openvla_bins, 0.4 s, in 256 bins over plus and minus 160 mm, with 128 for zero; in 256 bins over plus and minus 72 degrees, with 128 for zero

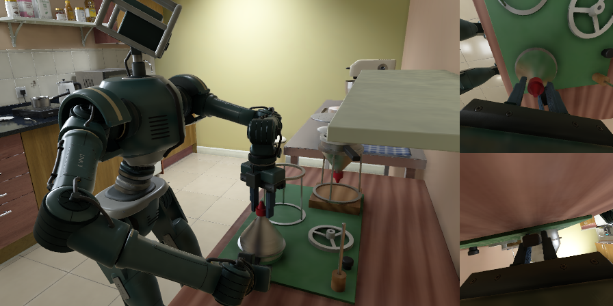R 57 281 771, 27 21 94, -95 -7 29, 20. L 84 147 826, 3 95 31, 70 21 -69, 39. Base. Camera 533, -3 -95 -31

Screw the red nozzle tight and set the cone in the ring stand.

128 128 128 128 128 128 1 128 128 128 127 106 121 91 128 128 128
